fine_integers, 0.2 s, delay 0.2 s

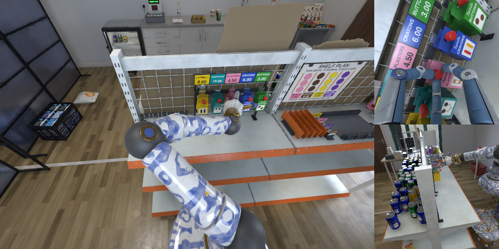R 597 -165 206, 87 -42 -25, -21 14 -97, 16, tips 0 -13 133, 20 11 149, -11 6 133. Base. Camera 19 142 681, 68 -8 -73, -11 -99 0
59733,-16548,20576,-10651,17639,-13403,1638,0,-1307,13316,1968,1126,14907,-1108,645,13302,0,0,0

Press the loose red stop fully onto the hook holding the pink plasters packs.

57432,-16224,20766,-10650,17639,-13404,6247,0,-3995,14172,3496,1996,14257,-3493,1985,14197,-12,1,1
